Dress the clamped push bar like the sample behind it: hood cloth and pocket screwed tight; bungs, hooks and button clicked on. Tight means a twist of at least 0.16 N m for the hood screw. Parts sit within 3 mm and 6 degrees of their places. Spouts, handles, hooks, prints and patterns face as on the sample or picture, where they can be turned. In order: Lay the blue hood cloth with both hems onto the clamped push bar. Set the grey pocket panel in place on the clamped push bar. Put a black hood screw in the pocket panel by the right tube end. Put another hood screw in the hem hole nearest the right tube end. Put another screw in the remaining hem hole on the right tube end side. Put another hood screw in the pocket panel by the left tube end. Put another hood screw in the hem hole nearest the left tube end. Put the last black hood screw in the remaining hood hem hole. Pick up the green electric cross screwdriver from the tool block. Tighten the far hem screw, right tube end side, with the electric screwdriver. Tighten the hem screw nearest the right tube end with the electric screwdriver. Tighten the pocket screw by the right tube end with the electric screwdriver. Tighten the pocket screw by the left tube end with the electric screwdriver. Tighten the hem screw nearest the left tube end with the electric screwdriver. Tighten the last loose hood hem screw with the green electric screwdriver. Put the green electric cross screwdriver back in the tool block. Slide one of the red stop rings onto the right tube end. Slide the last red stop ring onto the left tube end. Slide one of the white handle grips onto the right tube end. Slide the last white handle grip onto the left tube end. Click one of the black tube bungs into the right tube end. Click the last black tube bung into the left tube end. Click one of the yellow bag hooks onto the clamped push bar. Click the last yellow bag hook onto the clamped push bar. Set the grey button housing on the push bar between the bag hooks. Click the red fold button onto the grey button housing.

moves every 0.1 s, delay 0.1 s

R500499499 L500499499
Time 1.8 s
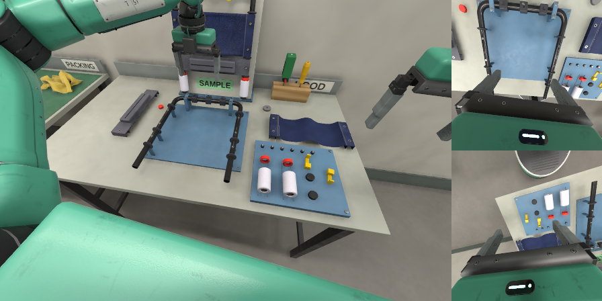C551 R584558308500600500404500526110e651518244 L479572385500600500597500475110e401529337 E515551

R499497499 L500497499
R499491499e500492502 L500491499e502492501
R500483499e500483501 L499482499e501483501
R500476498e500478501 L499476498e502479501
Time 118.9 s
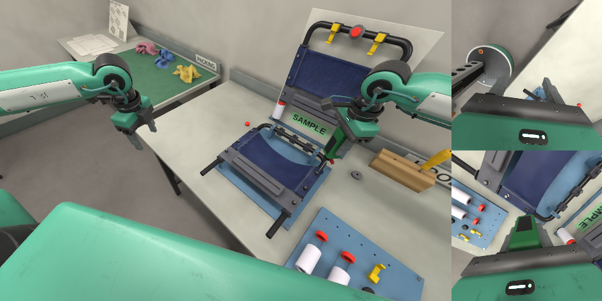C551 R587605336502600500499500600042e650546268 L437605346500600500526500597072e356548301 E515551

hold
hold
hold
hold
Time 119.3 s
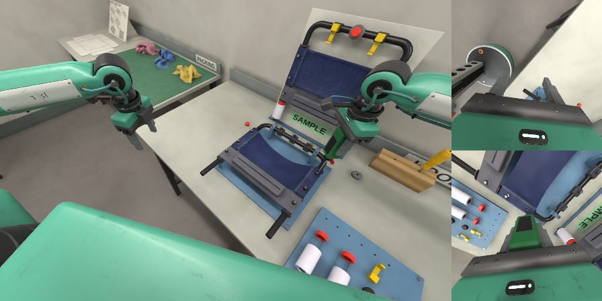C551 R587605336502600500499500600042e650546268 L437605346500600500526500597072e356548301 E515551

hold
hold
hold
R500504499
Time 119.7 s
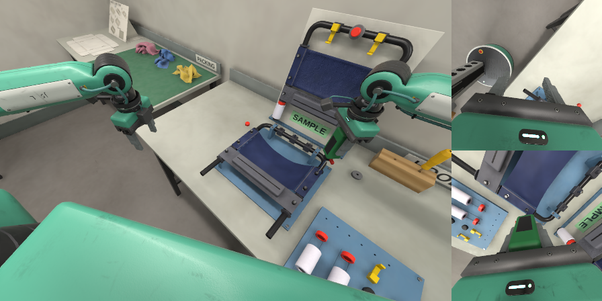C551 R587605336501600500499500600042e650546268 L437605346500600500526500597072e356548301 E515551

hold
hold
hold
hold
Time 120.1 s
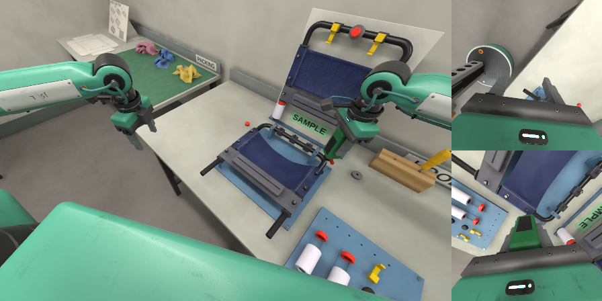C551 R587605336501600500499500600042e650546268 L437605346500600500526500597072e356548301 E515551

hold
hold
hold
R500504499
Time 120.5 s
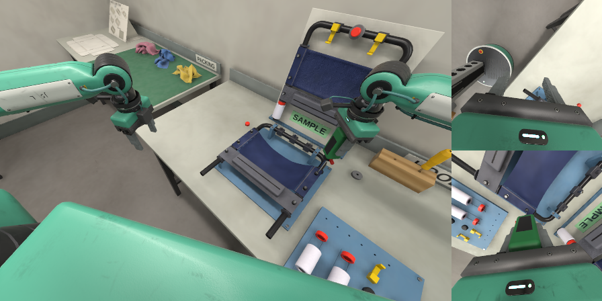C551 R587605336501600500499500600042e650546267 L437605346500600500526500597072e356548301 E515551

hold
hold
hold
hold
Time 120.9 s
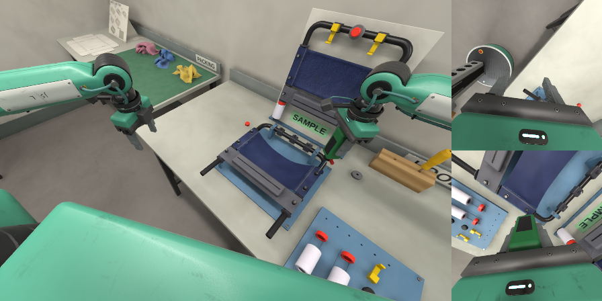C551 R587605336501600500499500600042e650546268 L437605346500600500526500597072e356548301 E515551

hold
hold
hold
R500504499
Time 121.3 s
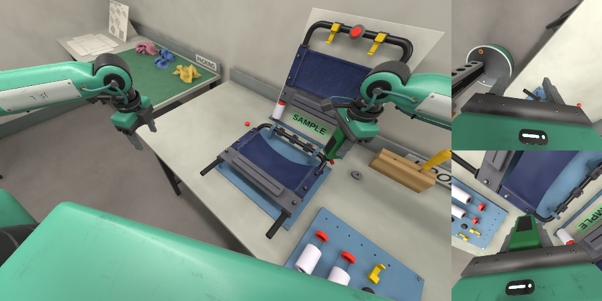C551 R587605336501600500498500600042e650546267 L437605345500600500526500597072e356548300 E515551

hold
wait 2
R500497499501501501500
R498489497501500501500e500493498
R491479488
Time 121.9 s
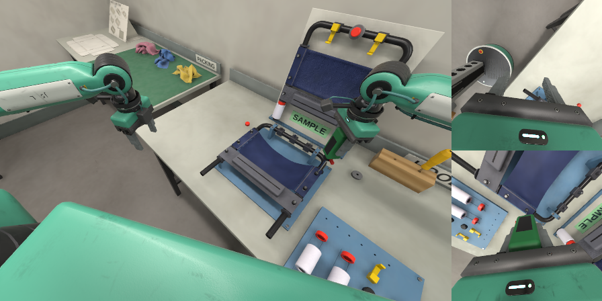C551 R587605336501600500498500600042e650546267 L437605346500600500526500597072e356548300 E515551

R481470478
R475480470500501500500
R475492470
R481497477
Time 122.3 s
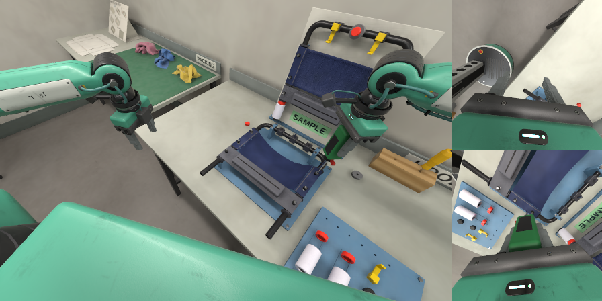C551 R580597328501600501499499600042e650542266 L437604345500600500526500597072e356548300 E515551

R487498484
R492500489500501501500
R496502493
R499502497500500500500
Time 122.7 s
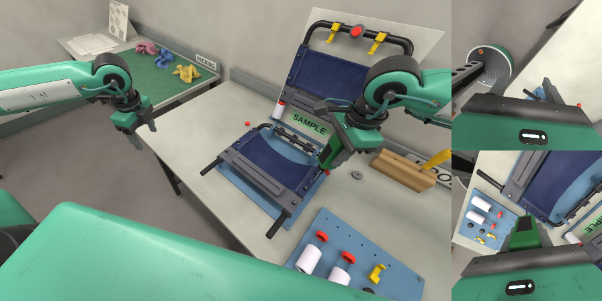C551 R573597320500600501499499600042e650541266 L437605345500600500526500597072e356548300 E515551

R500501499
R500500499
hold
hold
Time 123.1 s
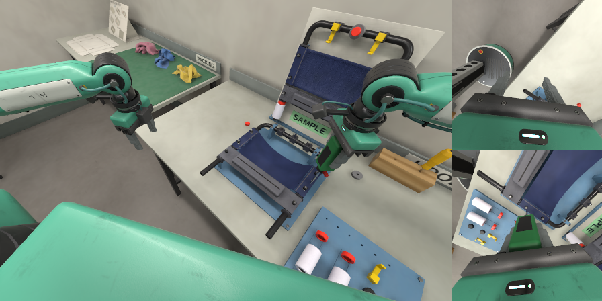C551 R573598320500600500499500600042e650542266 L437605345500600500526500597072e356548300 E515551

hold
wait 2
R498506499e498500503
R497512499e497502505
R497512498
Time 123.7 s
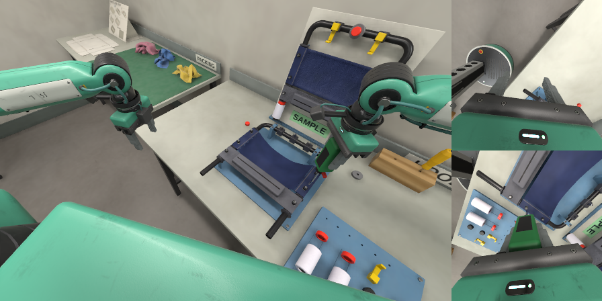C551 R572600320500600500499500600042e649542267 L437604345500600500526500597072e356548300 E515551

R498509498500500500500
R500508498
R500506499
R501505499
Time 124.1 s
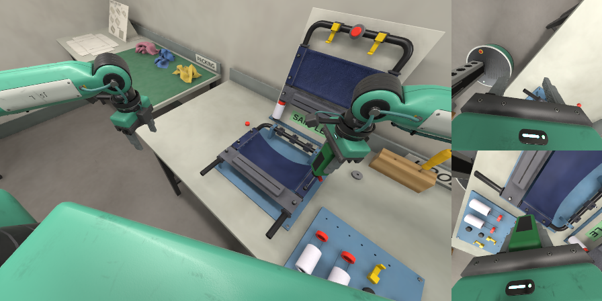C551 R571604320500600500499500600042e649544268 L437605345500600500526500597072e356548300 E515551

hold
hold
R501505499
hold
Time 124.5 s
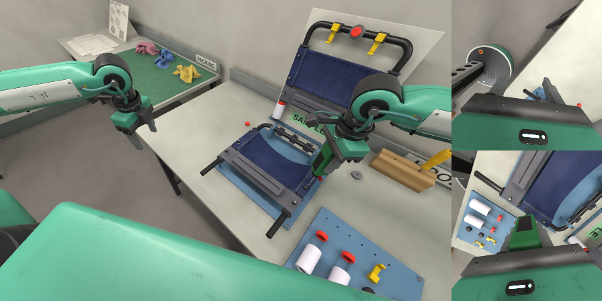C551 R571604320500600500499500600042e649544268 L437605346500600500526500597072e356548301 E515551

hold
R501505499
hold
hold
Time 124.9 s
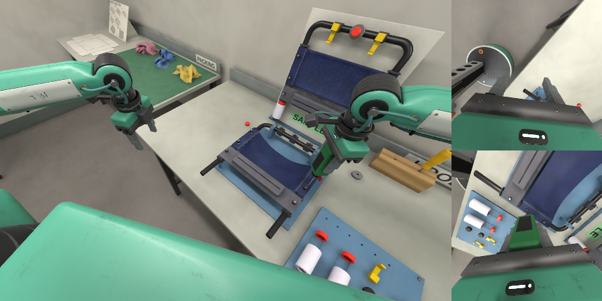C551 R571604320500600500499500600042e649544268 L437605346500600500526500597072e356548301 E515551

hold
hold
hold
R501505499
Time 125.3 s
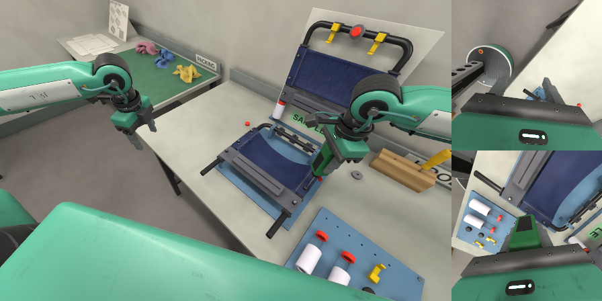C551 R571604320500600500499500600042e649544268 L437605346500600500526500597072e356548301 E515551

hold
hold
hold
hold
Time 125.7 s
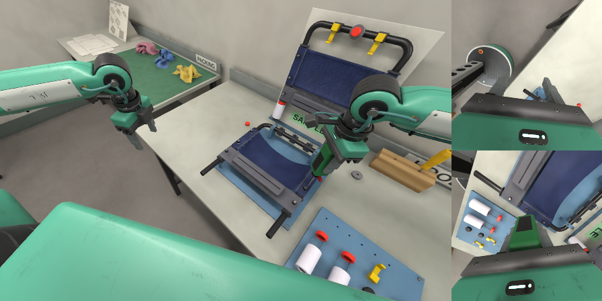C551 R571605320500600500499500600042e649544268 L437605346500600500526500597072e356548301 E515551

hold
hold
hold
hold
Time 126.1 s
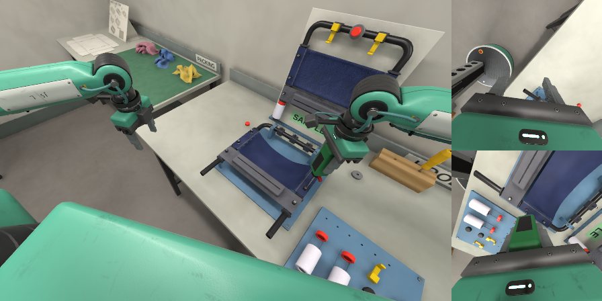C551 R571605320500600500499500600042e649544268 L437605346500600500526500597072e356548301 E515551

hold
hold
hold
hold
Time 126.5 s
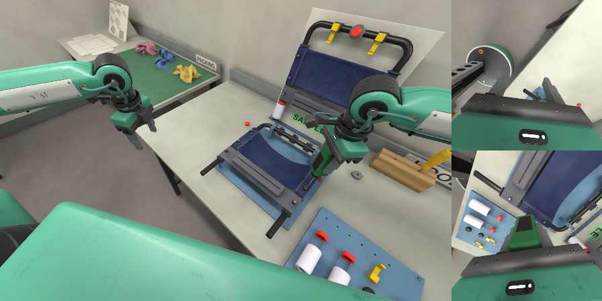C551 R571605320500600500499500600042e649544268 L437605346500600500526500597072e356548301 E515551

hold
hold
hold
R501504499
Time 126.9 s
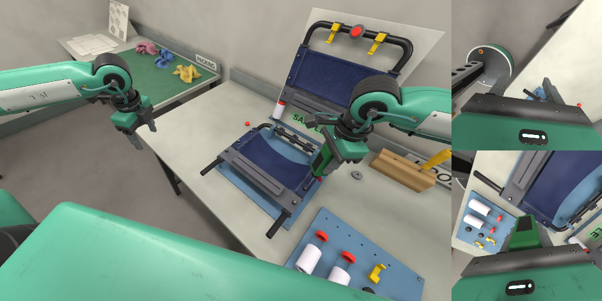C551 R571605320500600500499500600042e649544268 L437605346500600500526500597072e356548301 E515551

hold
hold
hold
hold
